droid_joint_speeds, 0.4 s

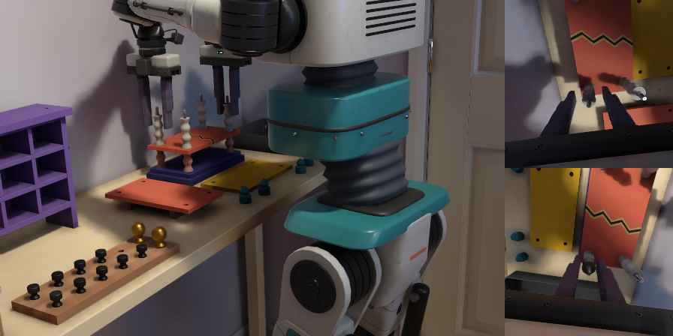R joints 99 35 -107 86 -82 79 129, 522 -194 142, 0 0 -100, 98 17 0, 31. L joints 96 -3 -110 48 108 -80 -33, 572 2 142, 0 0 -100, -99 -17 0, 52. Torso joints 394. Base. Camera -673 1049 510, 64 -71 -29, -75 -66 -4

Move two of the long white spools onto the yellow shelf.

[0.00, 0.00, 0.00, 0.00, 0.00, 0.00, 0.00, 0.99, 0.00, 0.00, 0.00, 0.00, 0.00, 0.00, 0.00, 1.00, 0.000, 0.000, 0.000, 0.000]
